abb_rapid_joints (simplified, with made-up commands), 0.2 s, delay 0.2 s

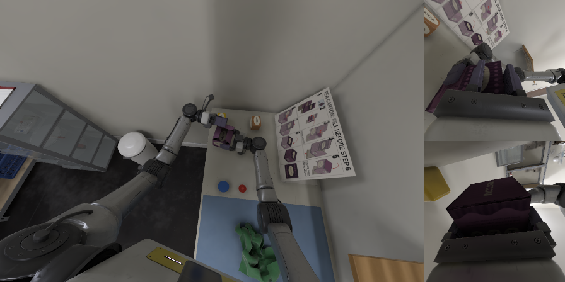R joints 28 -3 -20 53 92 -73 82, 539 61 90, -2 99 -12, -100 -2 0, 85. L joints 28 7 -7 67 99 -84 -34, 572 84 190, 3 -100 1, -62 -1 78, 36. Torso joints 433. Head 20 66. Camera 215 20 779, 38 14 -92, 34 -94 0
T_ROB_R: MoveAbsJ [28.1,-3.0,-19.8,53.0,92.2,-72.7,82.4], v10, fine, tool0;
T_ROB_R: g_MoveTo 84.9;
T_ROB_L: MoveAbsJ [27.8,6.6,-7.0,67.2,99.1,-84.5,-34.5], v10, fine, tool0;
T_ROB_L: g_MoveTo 36.2;
Set_torso [433.0];
Set_head [19.7,66.3];

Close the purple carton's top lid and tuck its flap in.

T_ROB_R: MoveAbsJ [28.1,-3.0,-19.8,53.1,92.2,-72.8,82.4], v10, fine, tool0;
T_ROB_R: g_MoveTo 82.2;
T_ROB_L: MoveAbsJ [24.6,6.4,-6.1,71.2,98.6,-84.8,-49.5], v80, fine, tool0;
T_ROB_L: g_MoveTo 36.0;
